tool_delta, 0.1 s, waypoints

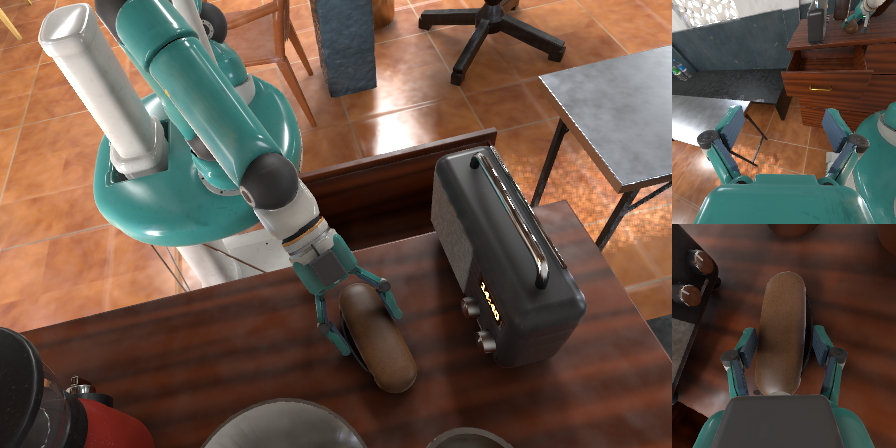R -27 596 259, 47 68 -56, -85 18 -49, 69. L -47 422 1044, 51 29 -81, -86 25 -45, 96. Camera 815, -10 80 59, 99 12 0

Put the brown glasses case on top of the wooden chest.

R500502500500499500527 L500500500
